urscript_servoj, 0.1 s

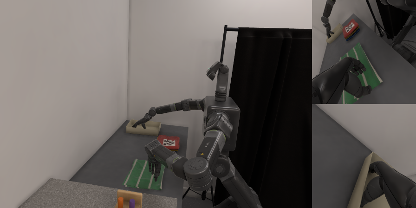R joints 62 58 -77 60 80 -35 3, 581 -487 18, 1 0 -100, 100 0 1, 96, tips 15 -13 123, 21 103 125, 4 105 125, -13 107 122, -28 104 102. L joints 44 69 -60 122 90 -62 -44, 312 219 69, 0 11 -99, -3 99 11, 47, tips 15 -16 125, 21 -78 126, 4 -78 125, -12 -78 122, -27 -80 109. Torso joints 315. Base. Camera 178 1270 760, 15 -96 -26, -98 -17 6
servoj([1.0868, 1.0101, -1.3353, 1.0513, 1.4018, -0.6129, 0.0551]) # right
rq_move(0) # right
set_thumb([0.015, -0.013, 0.123]) # right
set_index([0.021, 0.103, 0.125]) # right
set_middle([0.004, 0.105, 0.125]) # right
set_ring([-0.013, 0.107, 0.122]) # right
set_little([-0.028, 0.104, 0.102]) # right
servoj([0.7703, 1.1997, -1.0471, 2.1342, 1.5685, -1.0873, -0.7721]) # left
rq_move(131) # left
set_thumb([0.015, -0.016, 0.125]) # left
set_index([0.021, -0.078, 0.126]) # left
set_middle([0.004, -0.078, 0.125]) # left
set_ring([-0.012, -0.078, 0.122]) # left
set_little([-0.027, -0.080, 0.109]) # left
set_torso([0.315])
set_base([0.000, 0.000, 0.0000])

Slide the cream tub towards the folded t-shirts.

servoj([1.0999, 0.9973, -1.3413, 1.0594, 1.3747, -0.6308, 0.0852]) # right
set_index([0.022, 0.108, 0.123]) # right
set_middle([0.005, 0.101, 0.126]) # right
set_thumb([0.015, -0.017, 0.125]) # left
set_middle([0.004, -0.077, 0.125]) # left
set_little([-0.027, -0.079, 0.109]) # left
set_base([0.000, 0.000, -0.0005])
